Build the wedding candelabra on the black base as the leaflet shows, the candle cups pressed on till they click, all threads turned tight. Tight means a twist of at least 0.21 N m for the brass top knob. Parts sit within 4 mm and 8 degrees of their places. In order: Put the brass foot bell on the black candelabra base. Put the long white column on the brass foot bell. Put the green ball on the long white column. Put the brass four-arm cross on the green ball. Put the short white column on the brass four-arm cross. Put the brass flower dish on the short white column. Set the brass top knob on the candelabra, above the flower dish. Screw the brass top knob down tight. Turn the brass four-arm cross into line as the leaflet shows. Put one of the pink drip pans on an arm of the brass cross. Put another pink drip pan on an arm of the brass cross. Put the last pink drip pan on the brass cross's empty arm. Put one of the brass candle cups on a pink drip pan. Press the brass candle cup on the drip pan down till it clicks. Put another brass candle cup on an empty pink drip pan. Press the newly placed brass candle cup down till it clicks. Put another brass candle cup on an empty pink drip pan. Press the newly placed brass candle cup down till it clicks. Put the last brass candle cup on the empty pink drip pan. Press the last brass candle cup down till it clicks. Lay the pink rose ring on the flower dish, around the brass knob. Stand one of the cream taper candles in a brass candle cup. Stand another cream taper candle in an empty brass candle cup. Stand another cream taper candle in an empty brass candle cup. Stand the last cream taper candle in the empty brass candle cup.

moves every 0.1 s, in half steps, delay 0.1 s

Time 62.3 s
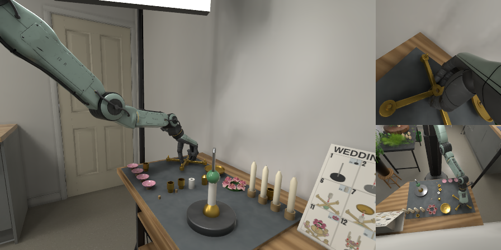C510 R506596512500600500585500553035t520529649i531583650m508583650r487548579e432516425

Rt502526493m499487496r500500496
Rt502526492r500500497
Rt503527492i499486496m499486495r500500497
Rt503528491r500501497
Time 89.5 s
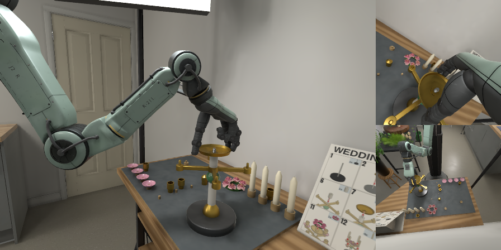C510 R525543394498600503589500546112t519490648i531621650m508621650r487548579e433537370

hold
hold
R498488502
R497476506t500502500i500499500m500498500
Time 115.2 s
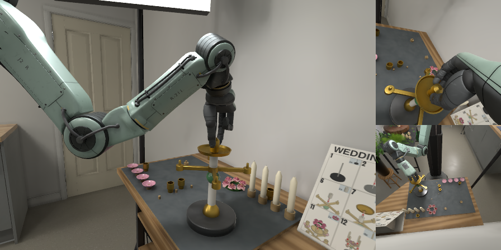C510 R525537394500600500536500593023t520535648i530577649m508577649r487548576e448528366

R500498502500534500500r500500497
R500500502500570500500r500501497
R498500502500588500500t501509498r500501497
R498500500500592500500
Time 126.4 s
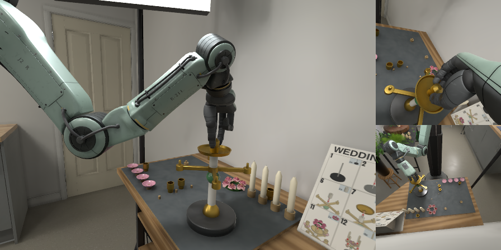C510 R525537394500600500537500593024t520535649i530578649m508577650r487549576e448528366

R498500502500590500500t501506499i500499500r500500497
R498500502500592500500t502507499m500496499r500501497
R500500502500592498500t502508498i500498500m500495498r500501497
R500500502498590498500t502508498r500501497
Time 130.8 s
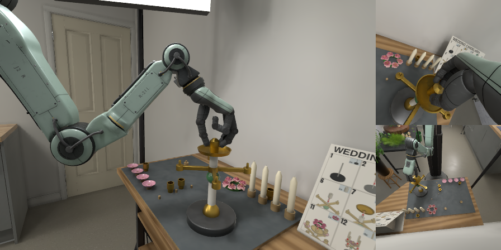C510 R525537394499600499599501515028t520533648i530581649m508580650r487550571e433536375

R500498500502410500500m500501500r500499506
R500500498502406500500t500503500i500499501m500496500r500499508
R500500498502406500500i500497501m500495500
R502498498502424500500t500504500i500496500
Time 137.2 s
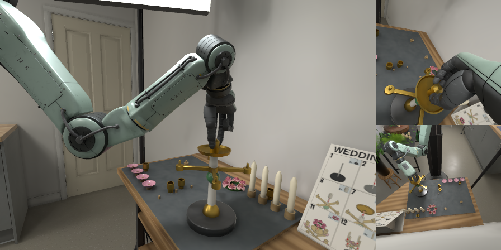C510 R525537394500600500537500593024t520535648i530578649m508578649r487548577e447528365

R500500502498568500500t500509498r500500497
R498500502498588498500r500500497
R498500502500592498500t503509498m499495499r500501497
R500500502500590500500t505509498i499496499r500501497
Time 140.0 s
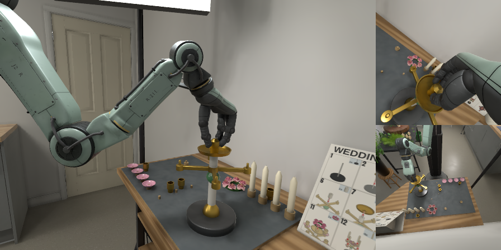C510 R525538394500600500584500555023t519535648i531578650m508578650r487548575e436535370

Rr500501497
R500500502500526500500t502525492i498489497m499487496r500501497
R500500502500560500500r500501497
R500500500500580500500t504528490i499488496m500486494r500501498
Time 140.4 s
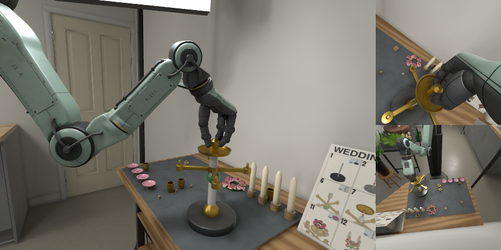C510 R525538394500600500588500548021t518537648i530576649m507577649r487549571e435535370

R502500500500584500500t505525492i499491497m500487495r500501498
R502500498498584500500t506524492m500486494r500502499
R500500498498586500500t508526491i498491497r500502499
R500500498498586500500t509529489i497489496m499484493
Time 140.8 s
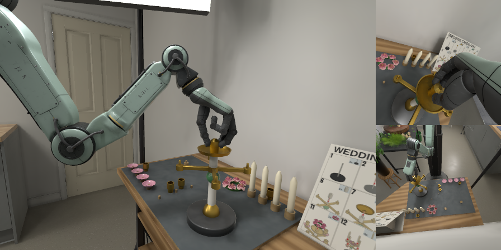C510 R525538395500600500599500489020t515537648i531575649m508577650r487551568e432536378

R499500496498584500500t511533487i497487495m499482492
R499498496498560500500t512534486i497487495m499480491
R499498496498526500500t513534486
R497498494t515534486
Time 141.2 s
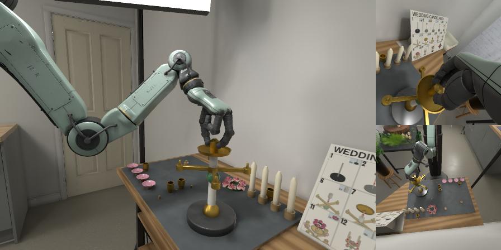C510 R525538395500600500578500437019t512538647i531574649m509578650r487552568e436533386

Rt516534486
Rt515531488i497489496m498481492
Rt507514496i498495498m499491497
R497496494t499500500i500499500m501500500
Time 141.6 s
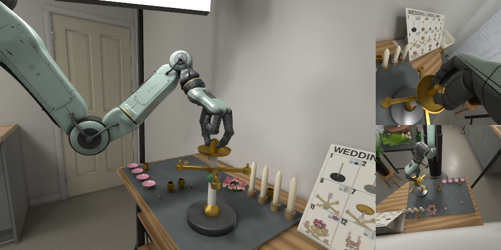C510 R525538395500600500577499436019t513538647i532574649m509578650r487552568e436533386

Rt499499500i500501500m500501500
hold
Rt500500499m500501500
Rt500499500i500501500m500502500
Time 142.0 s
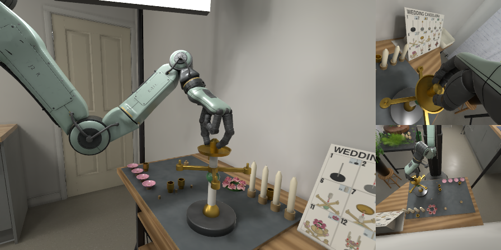C510 R525537394500600500576500435023t512536648i532576649m509579650r487552568e436533386

Rt501494500i499505500m500505500r500499502
Rt505492501i499508500r500498506
Rt506494501i498508501m499502500r500497508
R500500500t505498501i499504501r500498508
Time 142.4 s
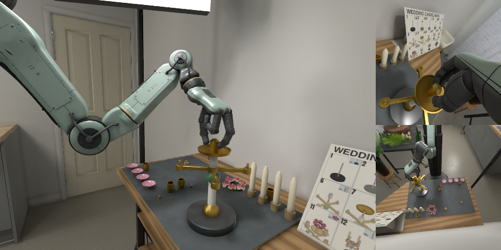C510 R525537394500600500576500435033t513531648i532581649m509583650r487551570e436533386

Ri500500501r500499506
R509492511t502500500i500498500
R521482525
R530478543500496500500t501500500r500500501
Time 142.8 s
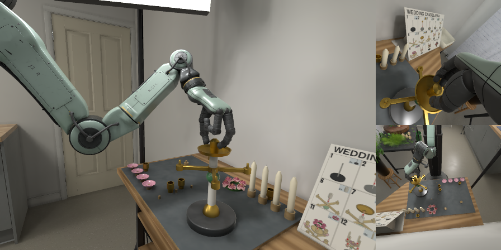C510 R526537395500600500576500435036t518529649i531584650m508584650r487549579e437532387

R533478554500492500500
R519490554500482500500
R498506549502472500500
R487518542502466500500
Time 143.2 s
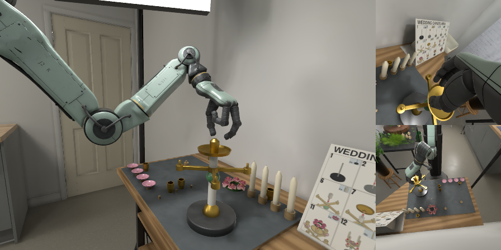C510 R532533406500600499581500441036t519529649i531584650m508584650r487549580e443527392

R485520540502466500500
R489526538500466500500
R490532534500464498500
R491538527502464500500
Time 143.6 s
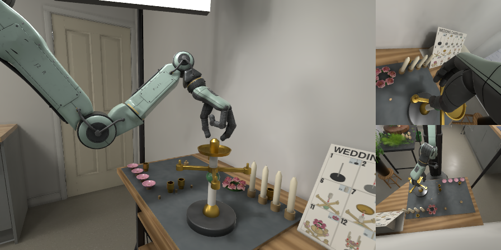C510 R529537415499600499593500463036t519529649i531584650m508584650r487549580e437531391

R492542519502466500500
R496550513502472500500
R497556510502478500500
R497556508500486500500
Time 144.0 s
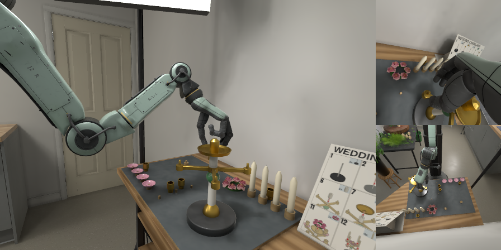C510 R528547420500600499599500488036t519529649i531584650m508584650r487549580e431535388

R499548504
R500530500
R500512498502500500500
hold
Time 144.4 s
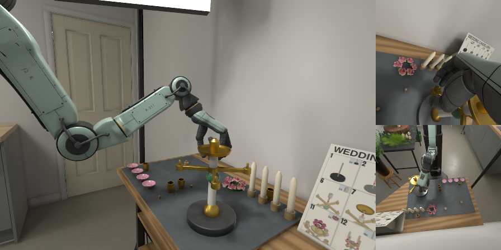C510 R527557421499600499600500494036t519529649i531584650m508584650r487549580e427537385

hold
R500500500500500498500i500499500m500499500
Rt500504500i500496500m500495500
Rt500505500i500495500m500494500
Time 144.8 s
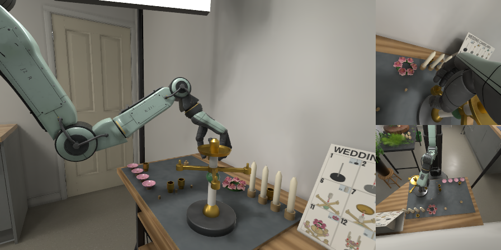C510 R527557421500600500600500495036t519529649i531583650m508583650r487549580e427538385

Ri500495500m500494500
Rt500504500i500495500m500494500
Rt500504500i500495500m500494500
Rt500504500i500495500m500494500
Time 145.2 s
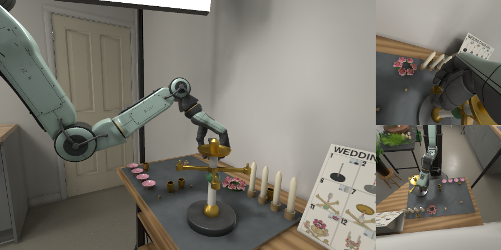C510 R527557421500600500600500495024t519534649i531577650m508576650r487549580e427538385

R502500500500502500500t500504500i500495500m500494500
R512500498500514500500t500499500i500495500m500499499
R526500497500528500500i500494500
R531502494500534500500i500494500
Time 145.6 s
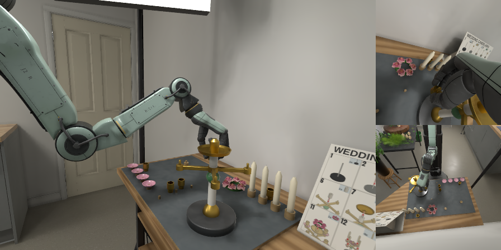C510 R528557420500600500600500490018t519534649i531571650m508571651r487549580e428537386

R535502491500536500500i500494500m500501500
R533502490500536500500t501510498i499497499m500497499
R530500486500536498500t502523494i498493497m499492497r500500497
R530500484498536498500t504534489i497488494m499487494r500500496
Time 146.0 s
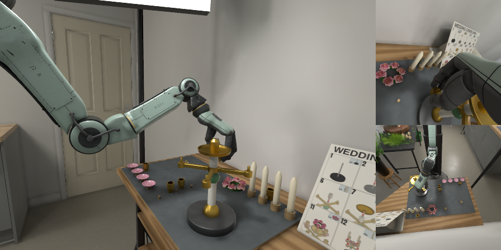C510 R535557419500600500593500464018t519532649i531566651m508572650r487549580e434533390

R528502482498536500500t504534488i497485493m499487494
R528502480500536500500i497483493m499486494r500500497
R527500476500536500500r500500497
R525502475500536500500r500500497
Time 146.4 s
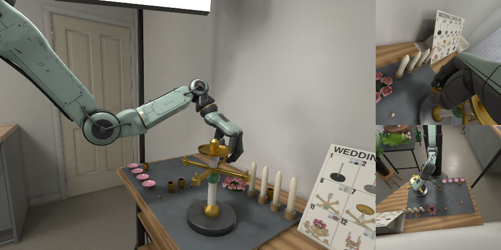C510 R541558415500600500580500440013t519536649i531567650m508569649r487549575e441528394

R525502473498536500500t504533488i496486494m500488494r500501497
R522502471498534500500r500501497
R519502471500532500500
R512502480500520500500i496485494r500501497
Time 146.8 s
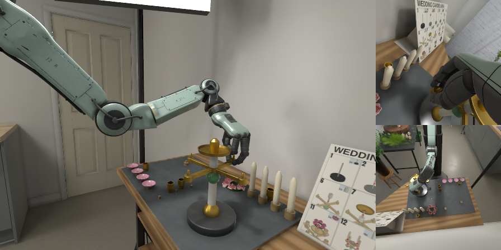C510 R546557410500600500560500420013t519535649i532566650m508568649r487550571e449521396

R505502489
hold
Rr500501498
R501504496500500500500
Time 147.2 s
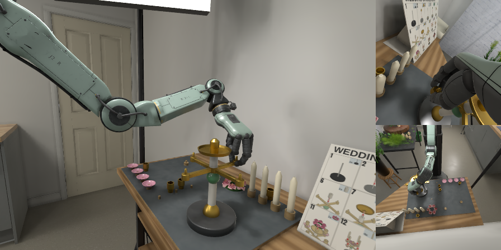C510 R548557408500600500553500415013t520535649i532566650m508568649r487551569e452519397

R503504492500504500500
R505504489500508500500
R505504491500506500500
hold
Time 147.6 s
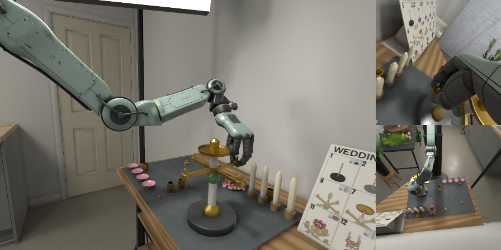C510 R548557408500600500550500413013t520535649i532566650m508568649r487551567e453518397

hold
hold
R500502498t501517495i497492497m500494497
R500500498500496500500t499500500i500499500m500499500
R500500498t500499500i500501500m500501500
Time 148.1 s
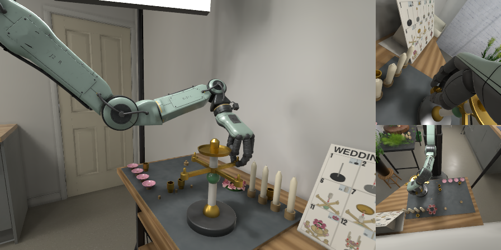C510 R548557407500600500548500413013t520535649i532566650m508568649r487551567e453518397

R500498498
Rt500501500i500501500m500501500
R500498500t500501500i500501500m500501500
R500496500t500497499i500505499m500505500r500500501
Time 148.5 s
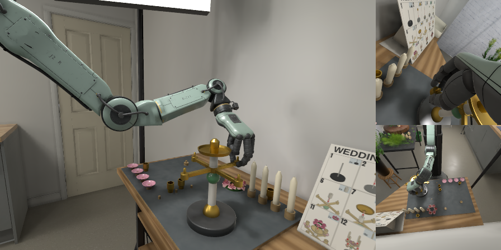C510 R549557407500600500550500413018t520532650i532567650m508570649r487551567e453518397

Rt500495498i499512499m500509500r500498506
Rt500492499i499515500m500512501r500497508
Rt500496500r500497508
Rt500500501r500499506
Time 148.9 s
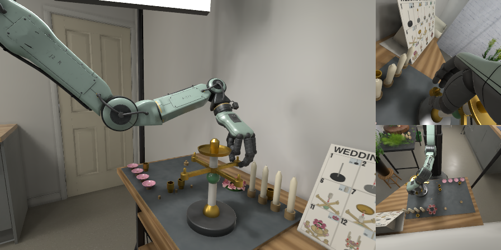C510 R549557407500600500550500413036t520526648i532581650m508580650r487549574e453518397

Rt500503500m500502500r500500504
R500496502t500503500r500501503
R509478505i499500500r500500502
R514460514500498500500t500499500i499502500m500502500r500500501
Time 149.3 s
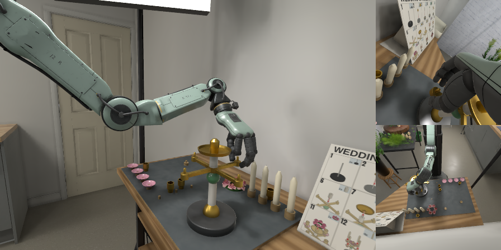C510 R549556407500600500550500413037t520528649i531583650m508583650r487549579e453518397

R496460531500490500500t500495500i500506500m500506500
R470474548500482500500t500492500i500509500m500509500
R441494562500476500500t500490500i500510500m500510500
R424510566498472500500t500490500i500510500m500510500
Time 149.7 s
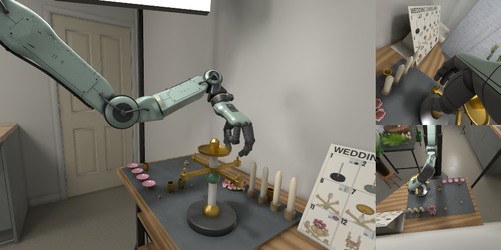C510 R546549415501600500558500419050t520522649i531591650m508591650r487548580e453517400

R416522565500472500500
R413526560500474502500i500503500m500503500
R412528554500478502500
R410528552500480502500
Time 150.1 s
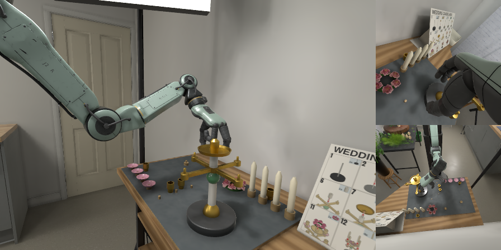C510 R527553429501600499574499432066t520514649i531598650m508599650r487548580e438527401

R410528552500480502500
R410528552500480502500
R410530552500480502500
R412532552500478500500
